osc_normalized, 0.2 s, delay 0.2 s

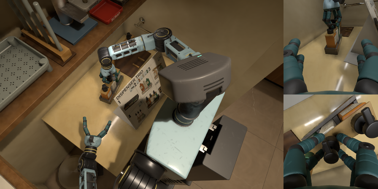R 522 -169 143, 0 0 -100, 45 89 0, 21, tips 19 -19 131, 19 19 131, -19 18 131, -19 -19 131. L 408 98 164, 44 -90 -7, -89 -43 -13, 112, tips 19 66 131, 19 -66 131, -19 -66 131, -19 66 131. Base. Camera 85 240 1099, 20 -40 -90, -85 -52 4

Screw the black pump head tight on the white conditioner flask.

[-0.002, 0.003, 0.002, 0.003, 0.006, 0.019, 1.00, 0.000, -0.001, -0.003, 0.000, -0.013, 0.001, 0.000, -0.019, 0.001, 0.000, 0.022, 0.002, 0.000, 0.000, 0.000, 0.000, 0.000, 0.000, -1.00, 0.000, 0.000, 0.000, 0.000, 0.000, 0.000, 0.000, 0.000, 0.000, 0.000, 0.000, 0.000, 0.000, 0.000, 0.000]
